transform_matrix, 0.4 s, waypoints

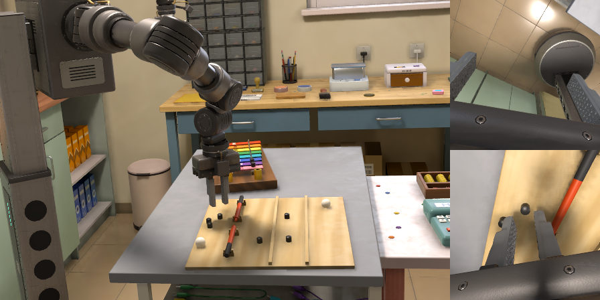R 267 -498 858, 0 0 -100, 100 -6 0, 23. L 497 308 1156, 0 0 -100, -34 -94 0, 110. Base. Camera -386 -1871 1413, 43 86 -27, 89 -46 -7
right matrix: 0.059 0.998 -0.003 0.267 0.998 -0.059 0.002 -0.498 0.002 -0.003 -1.000 0.858; gripper: 0.023
left matrix: 0.941 -0.339 0.000 0.497 -0.339 -0.941 0.001 0.308 0.000 -0.001 -1.000 1.156; gripper: 0.110
base: 0.000 0.000 0.000

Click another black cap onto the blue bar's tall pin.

right matrix: 0.059 0.998 0.005 0.266 0.998 -0.059 -0.008 -0.498 -0.007 0.005 -1.000 0.822
left matrix: 0.941 -0.339 0.000 0.498 -0.339 -0.941 0.001 0.308 -0.001 -0.001 -1.000 1.156
